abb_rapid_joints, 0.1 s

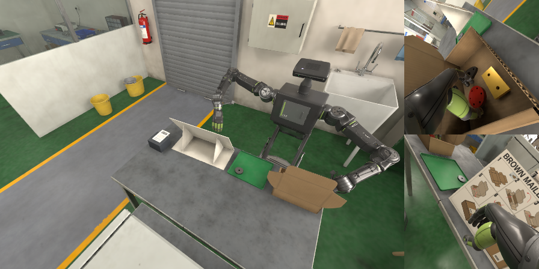R joints 50 104 -56 117 113 -47 -28, 363 -400 910, 0 1 -100, 82 58 1, 29, tips 15 25 124, 20 69 125, 4 69 125, -12 69 122, -28 71 109. L joints 70 64 -78 95 106 -52 -61, 498 262 821, 20 2 -98, -22 98 -2, 64, tips 15 -7 124, 24 -86 126, 6 -87 125, -10 -41 63, -21 -39 59. Torso joints 339. Base. Camera 1238 150 1825, -56 -46 -69, -61 79 -3
T_ROB_R: MoveAbsJ [49.8,104.3,-55.7,116.9,113.2,-47.0,-28.0], vmax, fine, tool0;
T_ROB_R: g_MoveTo 28.9;
T_ROB_R: Set_thumb [15.0,24.9,124.2];
T_ROB_R: Set_index [20.4,68.8,125.1];
T_ROB_R: Set_middle [4.1,68.8,125.5];
T_ROB_R: Set_ring [-12.4,68.7,121.6];
T_ROB_R: Set_little [-27.6,71.0,108.7];
T_ROB_L: MoveAbsJ [69.7,63.7,-78.2,94.8,106.3,-52.1,-60.6], vmax, fine, tool0;
T_ROB_L: g_MoveTo 64.4;
T_ROB_L: Set_thumb [15.1,-7.0,124.4];
T_ROB_L: Set_index [23.7,-86.2,125.5];
T_ROB_L: Set_middle [6.1,-86.6,125.4];
T_ROB_L: Set_ring [-9.9,-41.0,62.8];
T_ROB_L: Set_little [-21.2,-38.9,59.0];
Set_torso [339.1];
Set_base [0.0,0.0,0.0];

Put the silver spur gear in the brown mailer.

T_ROB_R: g_MoveTo 28.6;
T_ROB_R: Set_thumb [15.2,24.2,124.1];
T_ROB_R: Set_ring [-12.4,68.4,121.8];
T_ROB_L: MoveAbsJ [71.5,64.4,-77.2,95.9,106.5,-54.3,-59.0], vmax, fine, tool0;
T_ROB_L: g_MoveTo 64.1;
T_ROB_L: Set_thumb [15.3,-6.8,124.5];
T_ROB_L: Set_index [23.7,-86.8,125.4];
T_ROB_L: Set_middle [6.0,-86.9,125.6];
T_ROB_L: Set_ring [-9.9,-41.0,64.9];
T_ROB_L: Set_little [-21.0,-38.9,59.7];
Set_base [0.2,0.0,0.0];
